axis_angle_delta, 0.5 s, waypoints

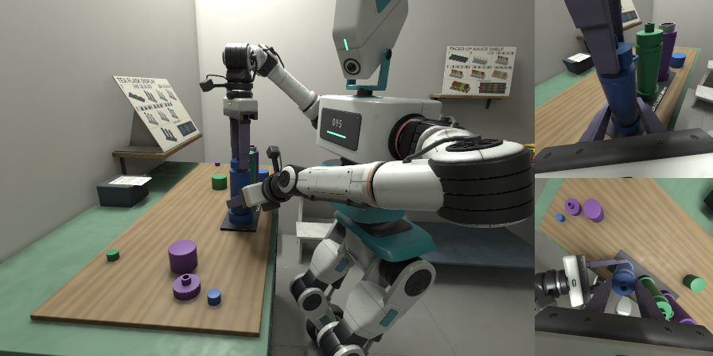R 428 -12 198, 0 0 -100, 15 -99 0, 50. L 428 -11 81, 30 -81 -50, -94 -34 0, 57. Base. Camera 563 660 394, -28 -90 -33, -96 30 2

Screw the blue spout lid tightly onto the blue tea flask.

right position: 0.0 0.0 -0.1; rotation: 0.00 0.00 -1.00 61.9; gripper: 4.2
left position: 0.0 0.0 0.0; rotation: -0.66 -0.74 0.14 0.2; gripper: 4.6
base: 0.0 0.0 0.0
